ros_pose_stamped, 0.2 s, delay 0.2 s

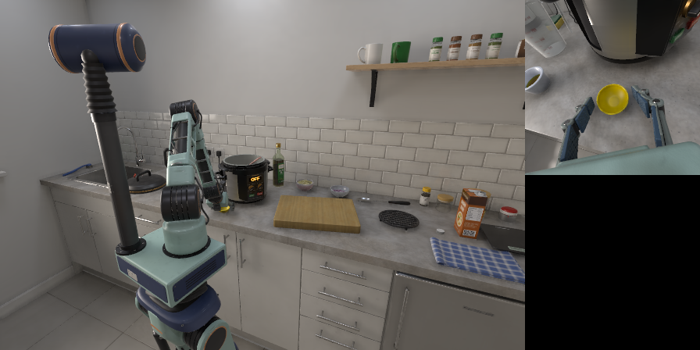R 499 293 28, 63 40 -67, 53 -85 0, 84. Base. Camera -422 -625 653, 77 55 -33, 57 -82 -2
pose: {position: {x: 0.4986, y: 0.2925, z: 0.0278}, orientation: {x: -0.877, y: -0.251, z: -0.393, w: 0.114}}
gripper: {position: 0.0844}
base: {forward: 0.0000, left: 0.0000, turn_left: 0.000}

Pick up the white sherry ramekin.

pose: {position: {x: 0.4976, y: 0.2913, z: 0.0313}, orientation: {x: -0.877, y: -0.251, z: -0.393, w: 0.114}}
gripper: {position: 0.0947}
base: {forward: -0.0001, left: 0.0001, turn_left: 0.000}
